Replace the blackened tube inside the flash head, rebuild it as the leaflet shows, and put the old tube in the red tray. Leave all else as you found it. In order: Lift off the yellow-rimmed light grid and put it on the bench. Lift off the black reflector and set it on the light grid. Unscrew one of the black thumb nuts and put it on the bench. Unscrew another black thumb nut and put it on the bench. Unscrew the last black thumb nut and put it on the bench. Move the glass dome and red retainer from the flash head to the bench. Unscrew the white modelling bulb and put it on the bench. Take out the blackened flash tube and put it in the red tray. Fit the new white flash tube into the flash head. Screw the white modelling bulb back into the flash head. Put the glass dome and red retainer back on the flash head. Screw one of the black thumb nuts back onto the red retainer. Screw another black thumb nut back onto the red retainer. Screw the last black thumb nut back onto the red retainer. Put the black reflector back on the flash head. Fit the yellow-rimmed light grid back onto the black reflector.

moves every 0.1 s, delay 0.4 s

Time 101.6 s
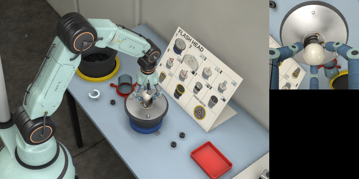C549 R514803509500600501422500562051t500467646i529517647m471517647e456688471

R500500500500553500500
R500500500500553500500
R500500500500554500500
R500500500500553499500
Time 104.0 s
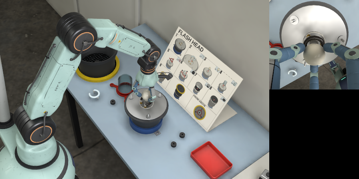C549 R514804509500600500438500421042t500472646i525514647m475515647e456688471

Rt500511495m516490493
R500500500500490500500i486492494
R500500500500473500500
R500500501500458500500
R500499501500449500500t500511496i485491494m516491493
R500499500500446500500t500513495i483490492m518489491
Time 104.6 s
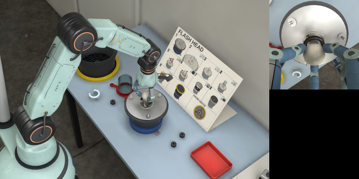C549 R514804509500600500439500421037t500474646i523513646m477514646e456688471

R500500500500446500500t500514494i481489491m520488490
R500500500500444500500t500515494i481488490m521488489
R500499500500444501500m521488490
R500499500500446501500
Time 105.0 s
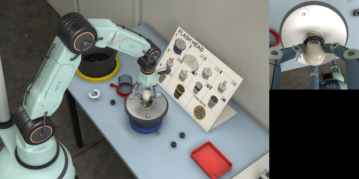C549 R514803509500600500499500400037t500474646i523513646m477514646e456688471

R500500500500446501500
R500499500500445500500
R500499500500444500500
R500500500500445501500
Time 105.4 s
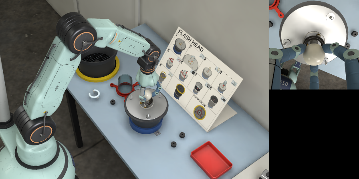C549 R514803509500600500574500432037t500474646i522513646m477513646e456688471

R500499500500444501500
R500499500500444500500
R500500500500445500500
R500499500500444501500
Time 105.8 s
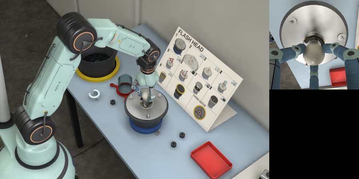C549 R514803509501600500600499508037t500474646i522513646m477513646e456688471

R500499500500445501500
R500500500500446500500
R500499500500445500500
R500499500500445500500
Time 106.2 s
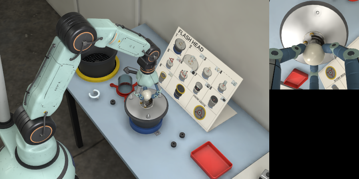C549 R514803509500600500560499580037t500473646i522513646m477513646e456688471

R501500500500444500500
R500499500500444500500
R500499500500445500500
R501500500500446500500
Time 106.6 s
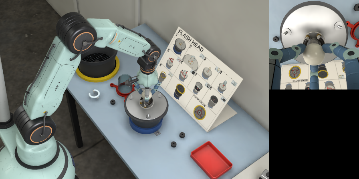C549 R514803509500600500483500599037t500473646i523513646m477513646e456688471

R501499500500445500500
R501499500500447500500t500508497i490494496m510494496
R501500500500451500500t500499500i500499500m500499500
R500500500500477500500t500498500i502501500m498501500
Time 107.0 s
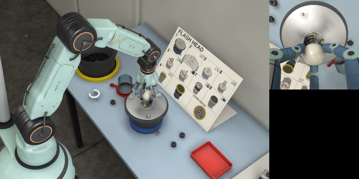C549 R514803509500600501416500554037t500474646i523513646m478513646e456688471

R500500500500517499500t500496500i503501500m497502500
R500500500500544499500t500496500i503502500m497502500
R500500500500553500500t500497500
R500500500500553500500i502501500m497501500
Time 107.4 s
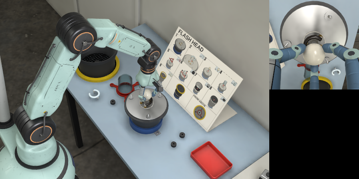C549 R514803509500600500401500484039t500473646i524514646m476514647e456688471

R500500500500553500500t500499500i502501500
R500500500500553500500
R500500500500554500500i501501500
R500500500500554500500t500499501
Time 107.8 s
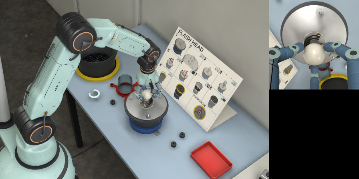C549 R514803509501600500411500545047t500468646i527515646m473516647e456688471

R500500500500554500500
R500500500500554500500
R500500500500554500500
R500500500500553500500
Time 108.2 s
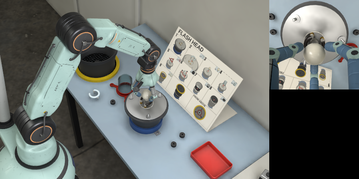C549 R514803509501600500471500596050t500468646i528516646m472517647e456688471

R500500500500553500500
R500500500500553500500
R500500500500554499500
R500500500500553499500
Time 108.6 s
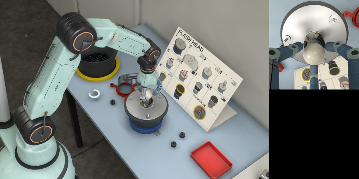C549 R514803509500600500549500587050t500467647i528516646m472517647e456688471

R500500500500552500500
R500500500500554500500
R500500500500554500500
R500500500500553499500
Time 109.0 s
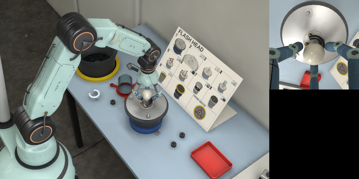C549 R514803509501600500597499525050t500467647i528516646m472517647e456688471

R500500500500554499500
R500500500500554499500
R500500500500553500500
R500500500500554500500
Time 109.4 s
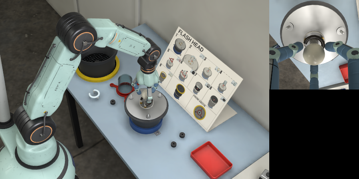C549 R514803509500600500585500447050t500467647i528516646m472517647e456688471

R500500500500553499500
R500500500500554499500t500506500i496498500m504497500
R500500500500554500500
R500500500500542500500t500506500i496498500m505497500
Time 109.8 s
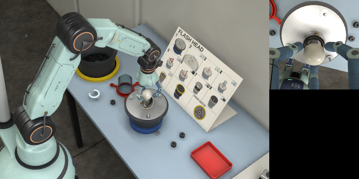C549 R514803509500600500521500402050t500467647i528516646m472517647e456688471

R500500500500520500500t500506500i496498500m505497500
Rt500501499i496498500m501500499
Rt500503499i499499500m502499499
Rt500509497i492495497m509494496
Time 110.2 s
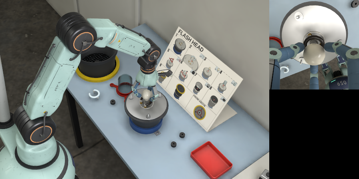C549 R514803509500600500446500416043t500472647i525515646m474514647e456688471

Rt500515495i485491493m517490493
Rt500513495i486492493m516490493
R500500500500490500500
R500500500500473500500m514491494
R500500500500458500500
R500500500500450500500t500513495i486492494m516491493
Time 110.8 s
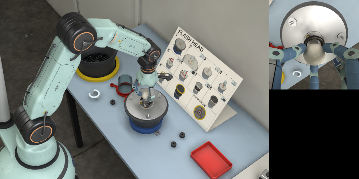C549 R514803509500600500437500422037t500474647i523513646m477514646e456688471

R500500500500447500500t500515494i484491493m518489492
R500500500500445500500t500516493i482489491m520488490
R500500500500444500500t500517493i481489491m521488490
R500500500500444500500
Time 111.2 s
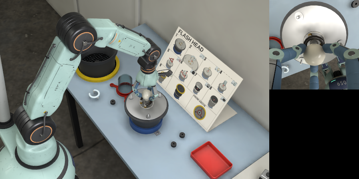C549 R514803509500600500479500402037t500474647i523513646m477514646e456688471

R500500499500445501500
R501500499500445501500
R501500500500445500500
R501500500500445500500
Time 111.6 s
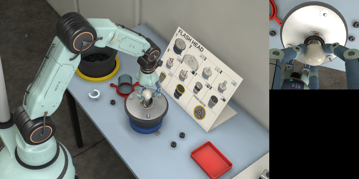C549 R514803509501600500558500418037t500475647i522513646m477514646e456688471

R501500500500444500500
R501500500500445500500
R501500500500444500500
R501500500500446501500
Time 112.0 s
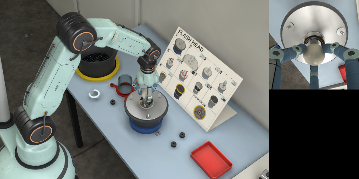C549 R514803509500600500599500487037t500474647i522513646m477513646e456688471

R501500500500444501500
R501500500500445500500
R501500501500445500500
R501500501500445500500
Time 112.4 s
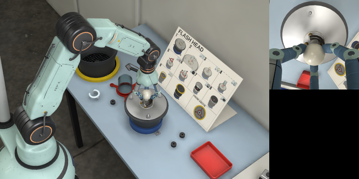C549 R514803509500600500576500565037t500474647i523513646m477513646e456688471

R501500501500444500500
R500500501500446500500
R500500501500444500500
R500500501500444500500
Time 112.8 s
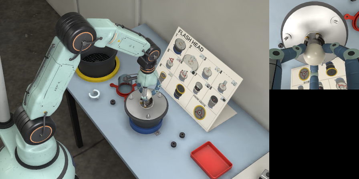C549 R514802509500600500502500600037t500474647i523513646m477513646e456688471

R500500501500445500500
R500500501500445500500
R500500501499448500500t500509497i490495496m510493496
R500500501499451500500t500499500i499500500m500499500
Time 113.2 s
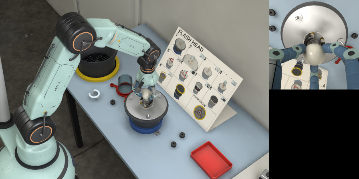C549 R514802509501600500428500569037t500474647i523513646m477514646e456688471

R500500500500476500500t500498500i502501500m498501500
R500500500500516500500t500496500i503502500m496502500
R500500500500542500500t500494500i505503500m495503500
R500500500500549500500t500494500i505503500m495502500
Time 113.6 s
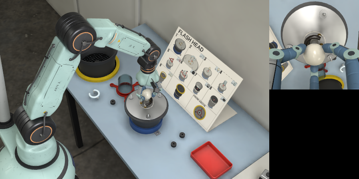C549 R514802509501600500400501496037t500474647i523513646m477514646e456688471

R500500500500551500500t500497500i503502500m497501500
R500500500500551500500m499500500
R500500500500551500500
R500500500500551499500
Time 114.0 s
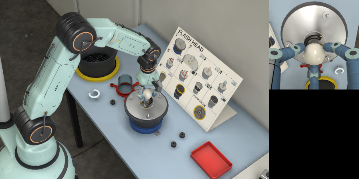C549 R514802509500600500403500523047t500469647i527516646m473516647e456688471

R500500500500550499500
R500500500500550500500
R500500500500551500500
R500500500500551500500
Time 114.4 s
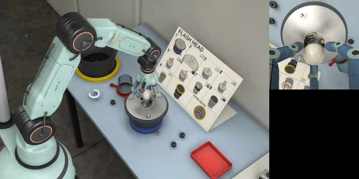C549 R514802509500600500446500584051t500467647i529517646m471517647e456688471

R500500500500550500500
R500500500500549500500
R500500500500551500500t500506500i496498500m504498500
R500500500500551499500
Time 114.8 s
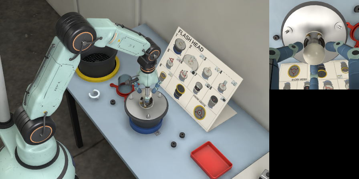C549 R514802509500600500520500598051t500467647i529517646m471517647e456688471

R500500500500539499500t500506500i496498500m504498500
R500500500500519500500t500506500i496498500m504498500
Rt500500499i496498500m504498500
Ri496498500m504498500
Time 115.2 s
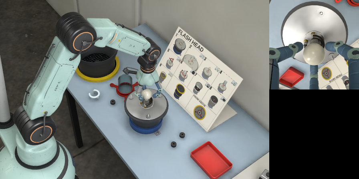C549 R514802509500600500581500558047t500469647i528516646m472516647e456688471

R501500501501500500500t500506498i496498499m504497499
Rt500514496i489494495m511493495
R500500500500500500500t500519493i482490491m519490490
R500500500500490500500t500519492i481489490m520489489
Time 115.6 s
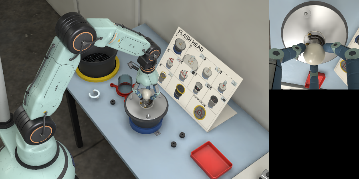C549 R514802509500600500594500535040t500472647i524514647m476514647e456688471

R501500500500473500500
R501500500500459500500t500518493i482488491m519488490
R500500501500450500500
R500500501500447500500
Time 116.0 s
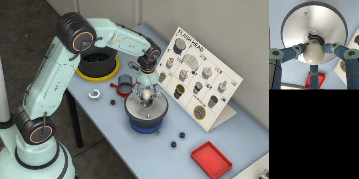C549 R514802509500600500593500537037t500474646i523514646m477513646e456688471

R501500500500448500500
R500500500500447500500
R500500501500447500500
R500500501500447500500
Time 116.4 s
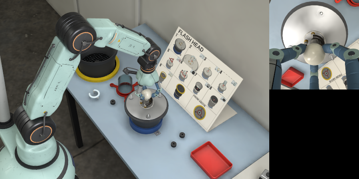C549 R514802509500600500553500585036t500474647i522513646m477513646e456688471

R500500500500447500500
R500500500500447500500
R500500500500447501500
R500500501500447501500
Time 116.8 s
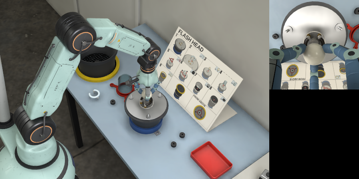C549 R514802509500600500477500597036t500474647i523513646m477513646e456688471

R500500501500448500500
R500500500500450500500
R500500500500453500500
R500500500500465500500
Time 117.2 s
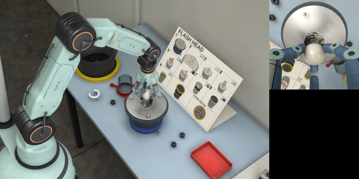C549 R514802509500600500414500551036t500475647i523514646m477513646e456688471

R500500500500484500500
hold
hold
R500494500
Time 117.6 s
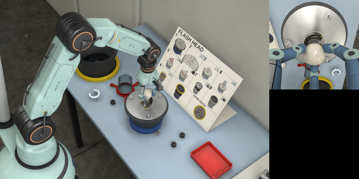C549 R514802509501600500402501482036t500475647i523513646m478513646e456688471

R500487499
R500482499i482487491m518487491
R501481496500503501500
R506485484500513501500
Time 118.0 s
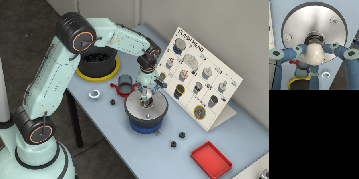C549 R514802509501600500403501474036t500475647i523513646m478513646e455688471

R512490470500525500500
R516494458500534500500
R517498453500539500500
R519503450499542500500
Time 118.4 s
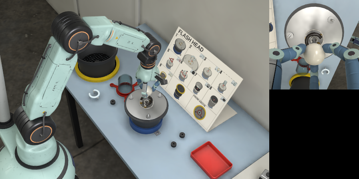C549 R515794507500600500402500478036t500474647i523513646m477513646e453685468

R519509450499542500500
R516521456499541500500
R514532463499541500500
R510541473499541499500
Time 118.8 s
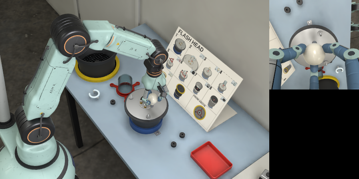C549 R522792489500600501405500530036t500474647i523513646m477513646e454684461

R507548480499541499500
R505551487499537499500
R503550492500532500500
R501543496500520500500t500517493m518486491
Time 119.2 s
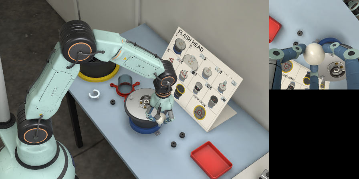C549 R529803471500600501441499581036t500474647i523513646m477513646e463689458

R500532499500507499500
R500523500
R500516500
R500508500
